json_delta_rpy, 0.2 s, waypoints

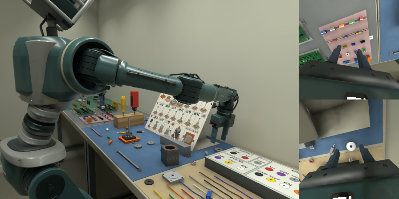R 566 -430 60, 3 16 -99, 97 -26 -1, 61. L 541 444 114, 1 0 -100, -72 -70 0, 49. Base. Camera -302 -791 386, 73 66 -16, 67 -74 1

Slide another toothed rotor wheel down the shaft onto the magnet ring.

{"right": {"position": {"x": 2.2, "y": 0.6, "z": -10.5}, "grip": 0.45}}
